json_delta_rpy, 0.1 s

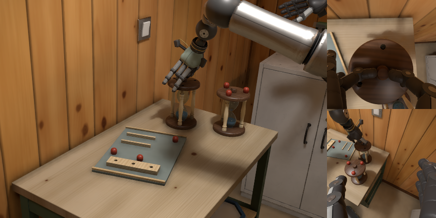R 489 -197 1270, 67 50 -55, 66 -73 15, 126, tips 0 -75 145, 23 74 147, 0 74 147, -23 74 147. L 704 140 1029, 40 -1 -91, 9 -99 5, 17, tips 0 20 129, 23 -86 142, 0 -15 131, -23 -77 145. Base. Camera -293 1260 1558, 64 -65 -40, -70 -71 5

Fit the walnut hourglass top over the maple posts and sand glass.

{"left": {"position": {"x": 0.0, "y": 0.2, "z": -3.5}, "grip": 0.02}}
